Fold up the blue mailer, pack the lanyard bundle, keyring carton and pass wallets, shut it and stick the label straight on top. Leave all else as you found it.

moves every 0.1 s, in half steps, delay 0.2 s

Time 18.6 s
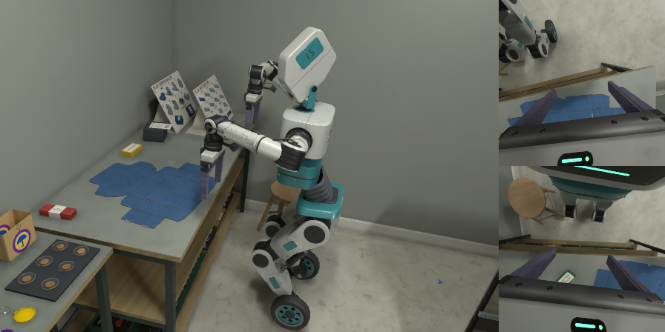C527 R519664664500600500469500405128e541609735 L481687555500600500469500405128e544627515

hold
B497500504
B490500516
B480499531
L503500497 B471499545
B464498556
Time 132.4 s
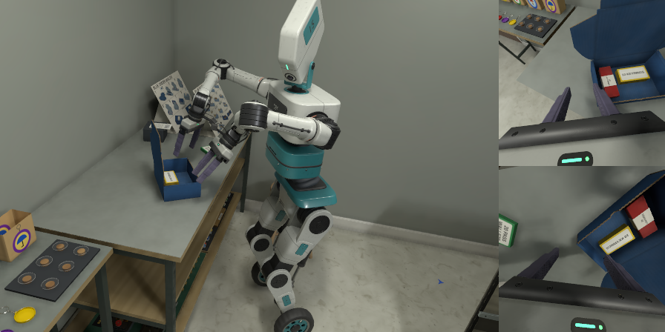C527 R443689640476597508449494414112e477605703 L464685571440577477464500593055e512597521

R551520609492522485500
R549520609495518487500
R548520610495514489500
R549520609496512491500
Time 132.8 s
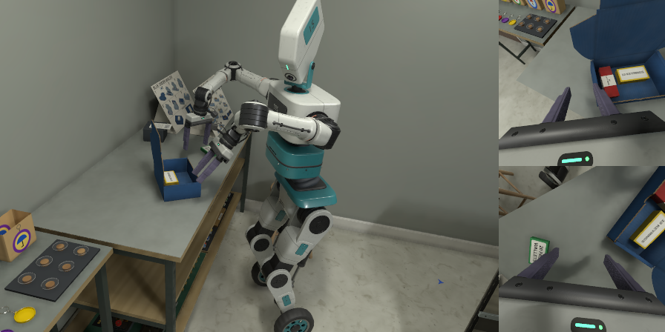C527 R455693663491600504429496429112e492611725 L464685571440577477464500593055e512597521

R549520607498512492500
R547518606498512492500
R536514582499508494500
R519508543
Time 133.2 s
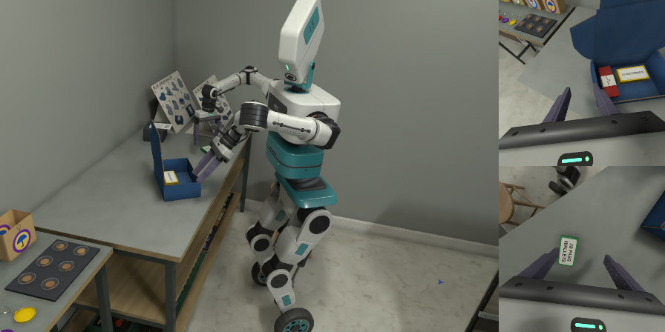C527 R466697690499600500422499437112e520620743 L464685571440577477464500593055e512597521

R505502511
hold
hold
R500500500500502500500
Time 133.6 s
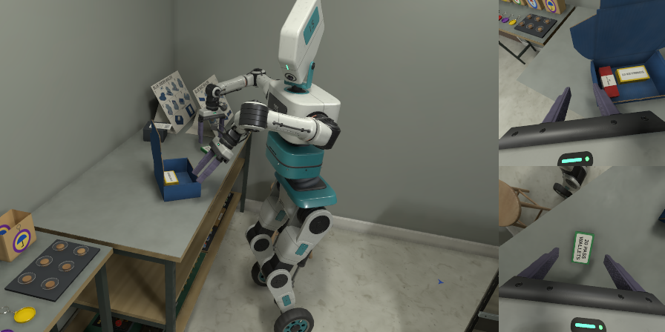C527 R469698696500600500421500438112e526622744 L464685571440577477464500593055e512597521

hold
hold
R500528500500500500468
R500556498
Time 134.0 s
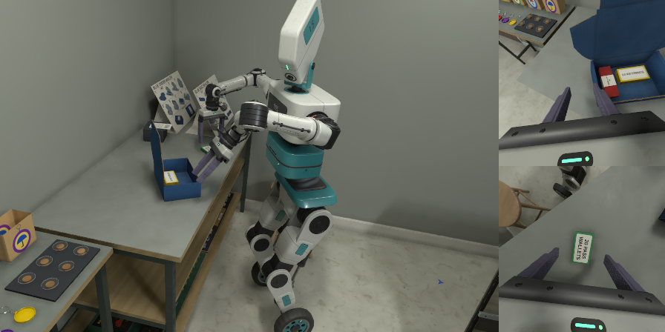C527 R469698696500600500421500439112e526622744 L464685571440577477464500593055e512597521

R500562500500502500500
R500554500
R500542500500500500500
R498532500
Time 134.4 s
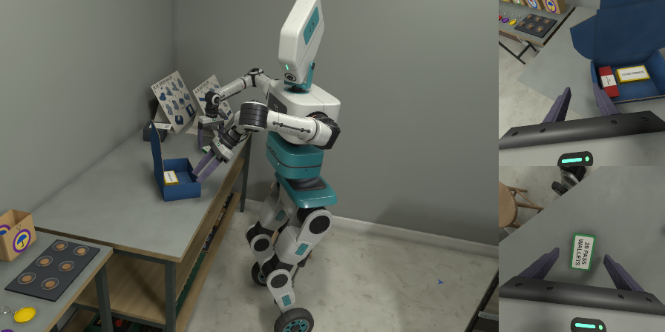C527 R469711696500600500420500440089e523622744 L464685571440577477464500593055e512597521

R500518500
hold
hold
R500500500
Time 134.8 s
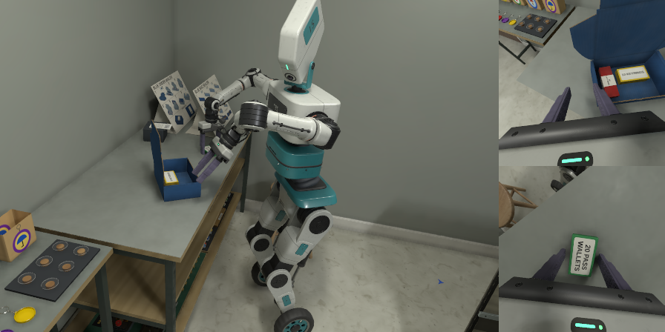C527 R469715696500600500420500440080e521622743 L464685571440577477464500593055e512597521

R500500500500500500474
R500500500
hold
hold
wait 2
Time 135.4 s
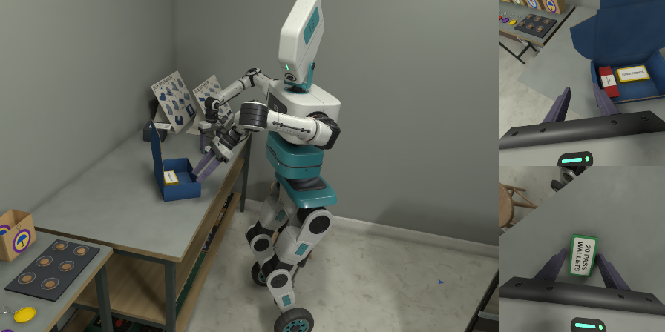C527 R469715696500600500420500440066e521622743 L464685571440577477464500593055e512597521

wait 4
R500468500
R499438496
R493432479502498500500
R485442456503494497500
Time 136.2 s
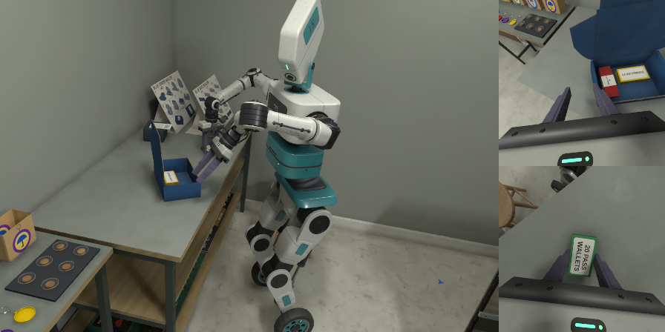C527 R469712696500600500420500440057e522622743 L464685571440577477464500593055e512597521

R472452427503488497500e421474470 Le500500500
R466460403505484497500e393460448
R462462394506484499500e386456431
R463464390505482497500e394456421
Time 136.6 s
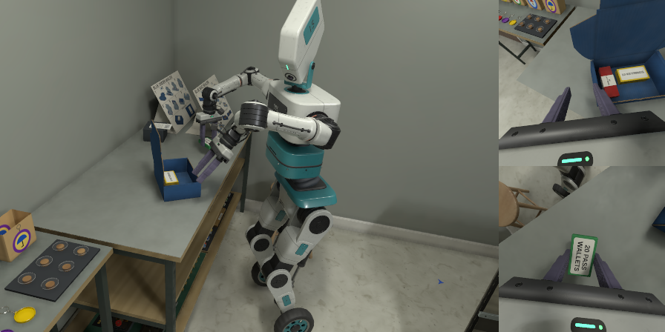C527 R465698683501600502424502435057e507616737 L464684571440577477464500593055e512597521

R461464392505478497500
R459464393507474496500
R457468391507464494500
R455472394506452492500
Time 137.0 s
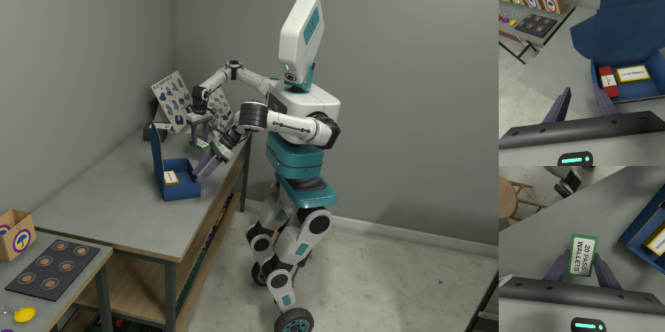C527 R456690660503600508435508424057e485607716 L464685571440577477464500593055e512597521

R454486404502440491500
R455504416498430490500
R453518417492426494500
R451524409487426497500
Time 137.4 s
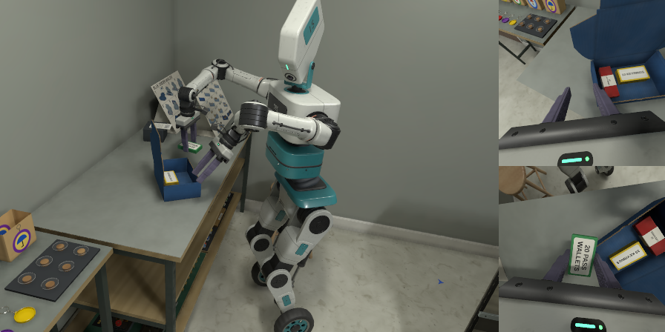C527 R446686637506599514470515406057e473606693 L464685571440577477464500593055e512597521

R449522401480428503500e484518434
R451516401477438506500
R468508436484460504500
R486504475493484504500
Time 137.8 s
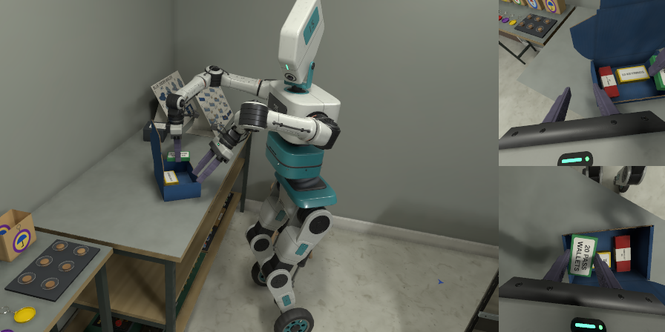C527 R437690619503600507518506402057e469610680 L464685571440577477464500593055e512597521

R493502496497496503500
hold
hold
hold
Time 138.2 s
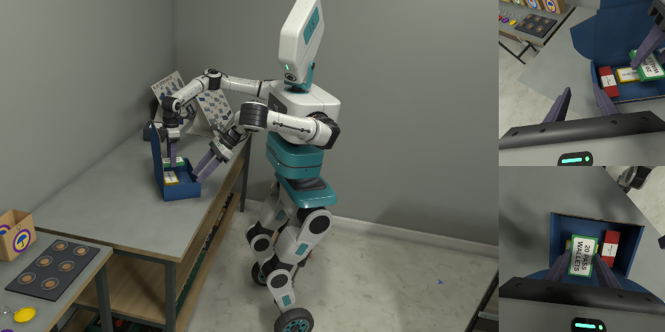C527 R433691611501600500536500407057e469612675 L464684571440577477464500593055e512597521

R502524500500500502500
R502548500
R502560500
R500558500
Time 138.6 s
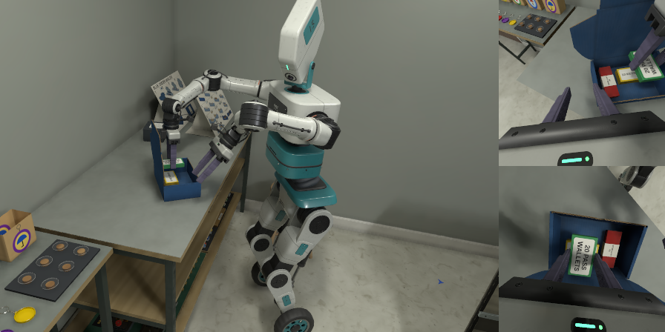C527 R433695611500600500536500407057e468613675 L464684571440577477464500593055e512597521

R500546500
R500530500499500502500
R500514500
R500504500
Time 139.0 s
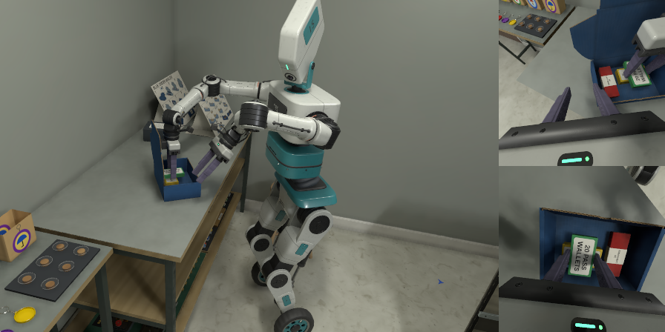C527 R433706611500600500536500407057e468619674 L464685571440577477464500593055e512597521

hold
hold
R500498500500500500509 L484488483481514472485
L467474467462528445500
R500500500 L460464462462536437500
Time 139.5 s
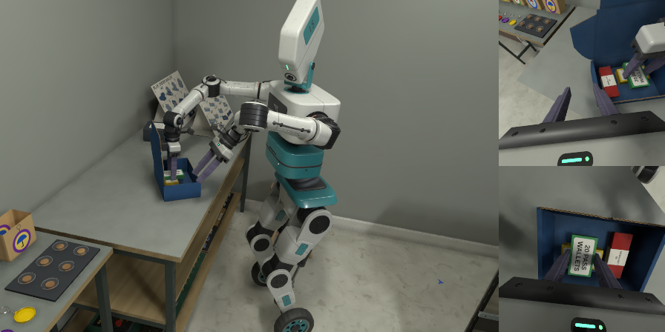C527 R433707611499600500536500407057e468620675 L463684569446580474468508594055e513595521

L461464458468540438500
L459462459482548443500
L456460463500556449500
R500480500 L455460466513562453500
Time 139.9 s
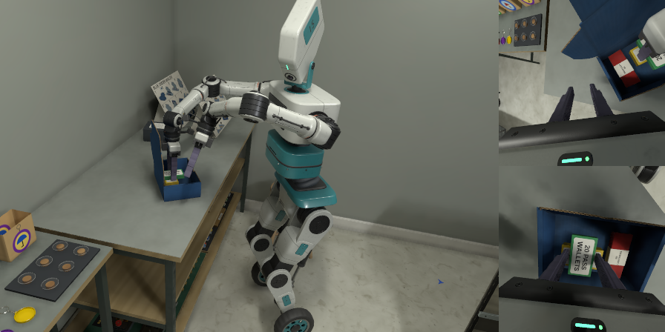C527 R433707611499600500536500407066e468620675 L454676560477591466508537593040e512592526

R500446500 L456462470523568457500
R499420506496506501500 L456466482528572472500
R498414519488516503500 L457472492535576493500
R493416537479530505500 L459478500543576506500
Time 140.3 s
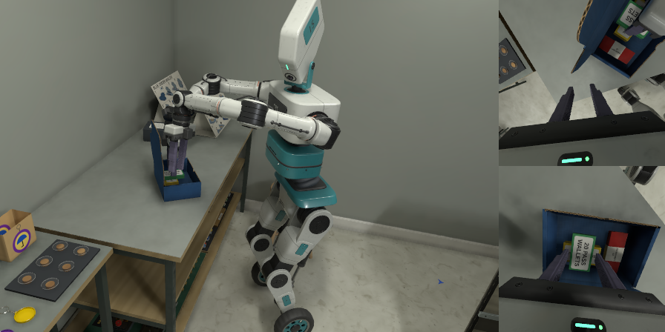C527 R433697611498600499535499406066e468615677 L444668555495599488560512579040e511597523

R485420555473548507500 L465482507546576511500
R478422571472562503500e539474608 L476488510535558510500
R473422577476568496500e540474587 L487496505516528506500
R469422574485574489500
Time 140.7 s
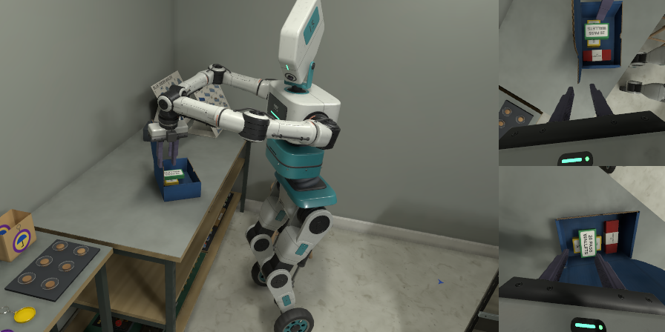C527 R431681620491598484508485402066e472610693 L437664555492598521590498543040e513603516

R463422569494580483500 L500500500
R456432554505584480500
R443452535515586478500
R439476511520576481500
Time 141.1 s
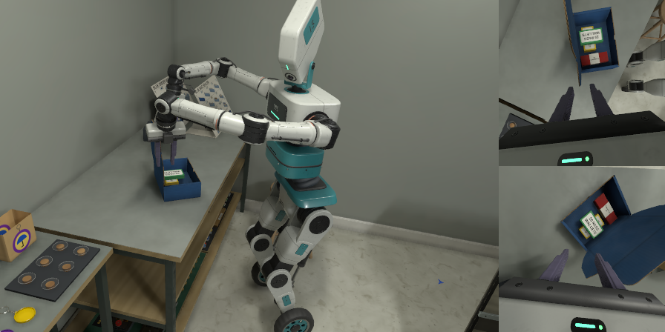C527 R422662637490598482444480420066e479602705 L437663556492597525593498537040e513605515

R443500493521558487500
R447516484520546491500
R455518484517538494500
R472512488512522497500
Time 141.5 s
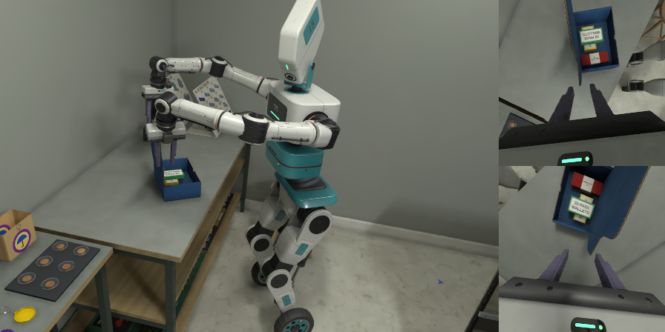C527 R411659638497600498413496450066e473599688 L436663556492597524593498537040e513605515

R488508495506508501500
hold
hold
hold
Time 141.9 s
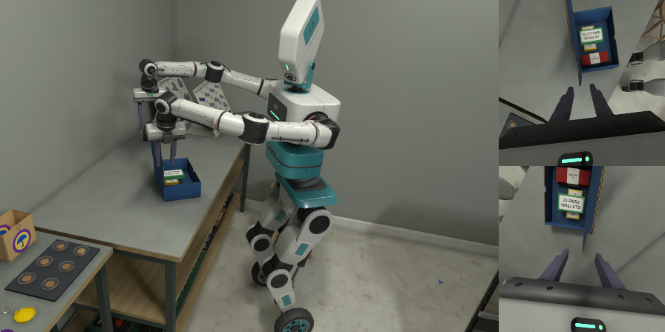C527 R406662636500600505407502464066e470601671 L437663556492597524593498537040e513605516

hold
hold
R498504499500502498474 L496504501
R495512497501502498500 L494510499501500498500
R497526497501502498500 L493524504
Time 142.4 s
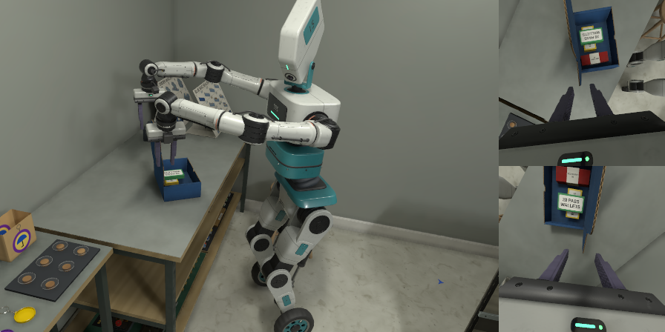C527 R405662636499600505407501464066e470602670 L436664556492597525593498537040e512606516

R498538500 L494536510
R499544504 L497544511
R501544504 L498544511
R500528502 L498526507
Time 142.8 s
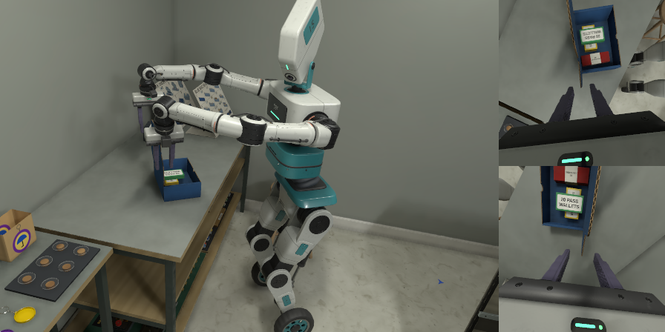C527 R405668636501600506406503465040e469606669 L435670557493597525593497537040e511609517

R500510500 L499508502
L500500500
hold
hold
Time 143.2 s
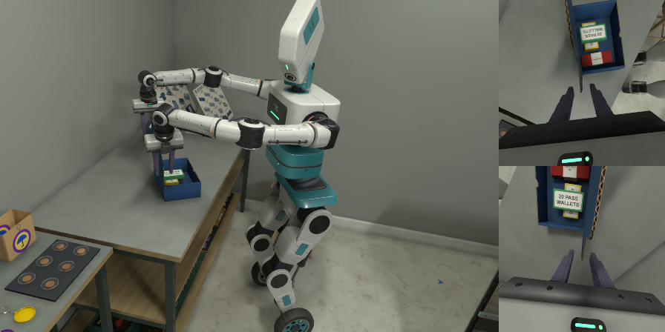C527 R405673636501600506406503465040e469607670 L435674558493597525593497537040e511611518

hold
R500504500500500500460 L503504503500500500460
R500508500 L505508505
hold
R500502500 L502502500
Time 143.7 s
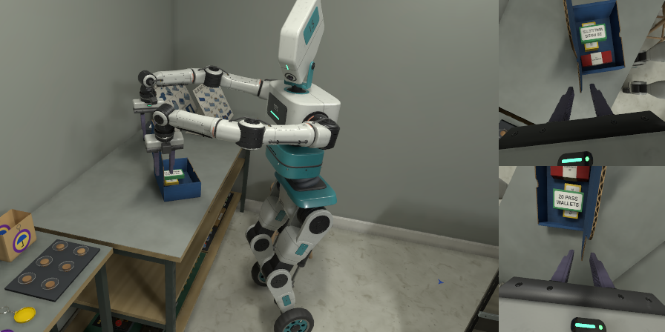C527 R405673636501600506406503465040e469607670 L435675558493597525593497537040e511611517

hold
hold
hold
R511500503500522500500 L510500506500476500500
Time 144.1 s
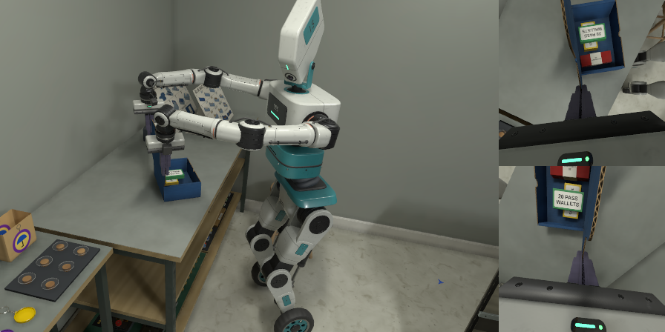C527 R405674636501600506406503465002e469608670 L436676559493597525593497537002e511611517

R522500507500546502500 L521500511498454500500
R530500505501554504500e506482542 L527500516499448502500
R530500503500554502500e509480535 L525500519499446502500
R531502501499554502500 L524500521499446502500
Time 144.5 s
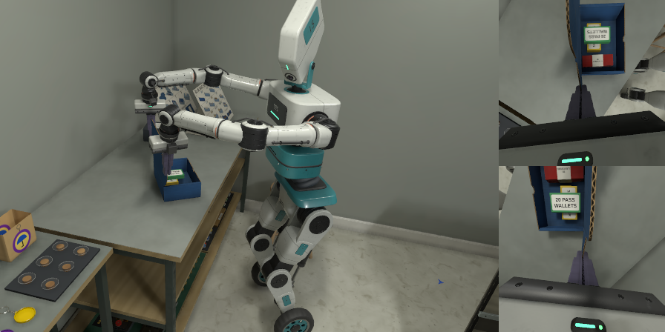C527 R407674637501600506402502481001e469607674 L438676560488597523585498552002e514610513

R533502498499554504500 L520502524499446502500
R532502496497554505500 L519502526499446504500e503470505
R531502492497554505500 L517502529499446504500e499468515
R531504490495554505500 L515504529499446506500e493472522
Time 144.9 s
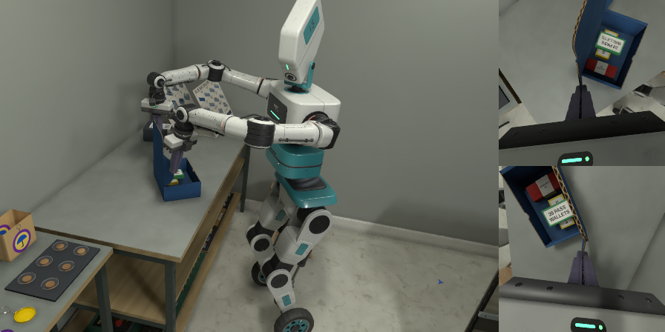C527 R414674637500600504402499521001e471603683 L443676564477596514558501582002e517605508

R530504488495552505500 L514504532500448508500e488478528
R530506487493552506500 L512506532502448508500e484476537
R527506485493554506500 L510506533502446510500e482478544
R526508481491554506500 L506508533502446510500
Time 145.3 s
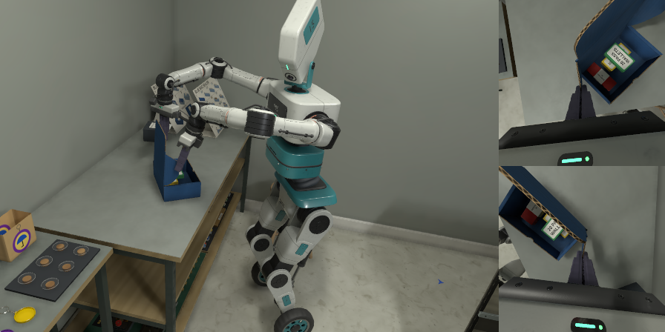C527 R422675635496600501421496562001e474600692 L447677571467594501515504599002e516597515

R524508482489552507500 L504510532503448512500
R522508480487552507500 L502510533505448513500
R520510481486550510500 L501512531504452516500
R519518493486530518500 L510518522499470523500
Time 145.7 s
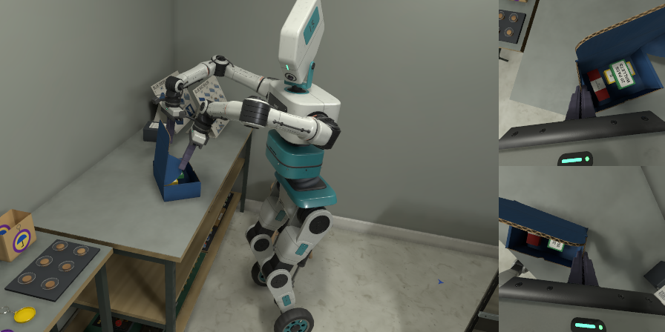C527 R427677631489599496452498588001e476599696 L448678577460591487474502597002e511594526

R520524505486510528500 L518526514493490529500
R521530509488502534500 L521530511487500532500
R521532509488502534500e524514548 L521534509488500534500
R518536508488500534500e521522542 L518536508488500534500
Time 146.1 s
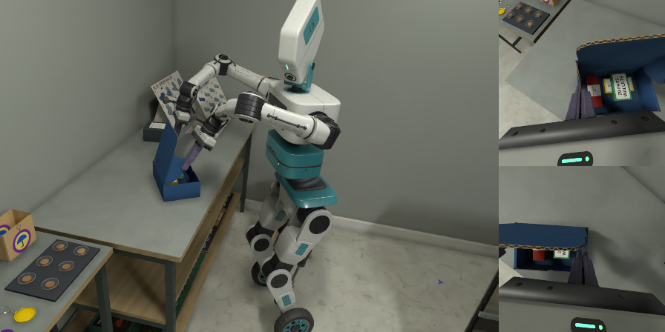C527 R431680630474596489469503595001e479600704 L450681581448582477457498590002e509594533

R514536507490500533500e515532535 L514536507488500534500
R511530503490500527500 L510532506490500527500e481552548
R507522502494500516500 L507524504495500520500e485556524
R502512500498500507500 L505516503498500511500e492538508
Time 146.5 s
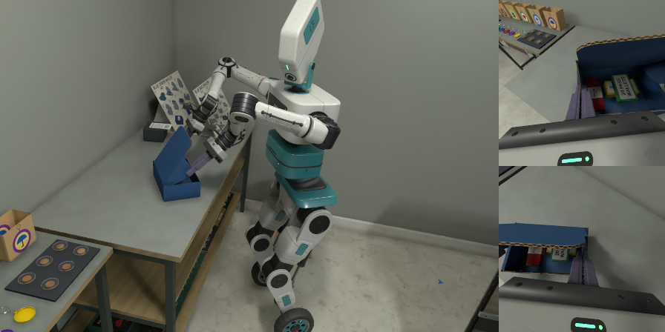C527 R436688631445580477468505595002e485608716 L454689583426559468458496591002e503602548

R500508500
hold
hold
R500502500503500497540
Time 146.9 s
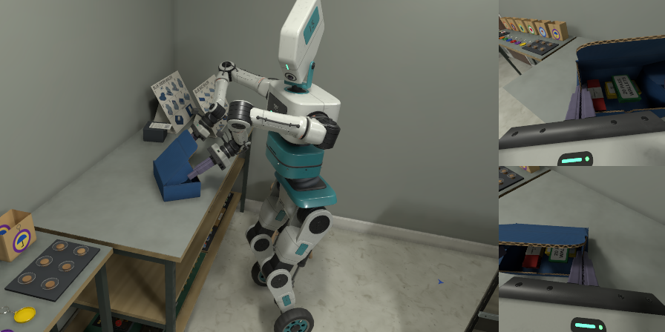C527 R436690631439575475468506595001e485611717 L454691583422552467458496591002e502606549

R500502500503500497540
R500502500503500497540
R498502500503500497540
R498500500501500498540 L500504502501500498500
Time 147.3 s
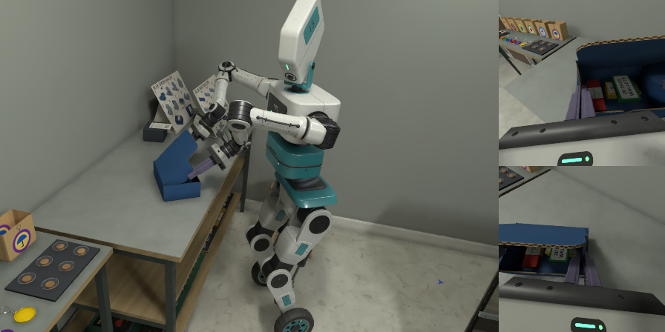C527 R437691631439575475468505595020e485611717 L455691583421552467458495591002e502607549

R498500500500500498530
hold
hold
R501500504
